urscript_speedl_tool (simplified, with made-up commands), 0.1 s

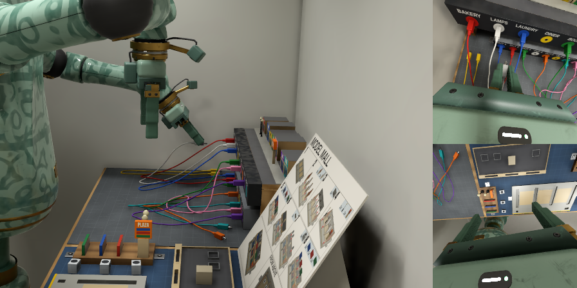R -115 240 1171, 0 100 0, 18 0 -98, 110. L -35 408 1800, 65 76 2, 1 2 -100, 11. Base. Camera 539, 1 23 97, 100 -3 0

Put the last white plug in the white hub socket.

right: speedl(in_tool([0.000, 0.000, 0.000, 0.00, 0.00, 0.00]), a=5)
right: rq_move(0)
left: speedl(in_tool([-0.007, 0.230, -0.005, 0.00, 0.00, 0.00]), a=5)
left: rq_move(255)
set_base([0.000, 0.000, 0.00])
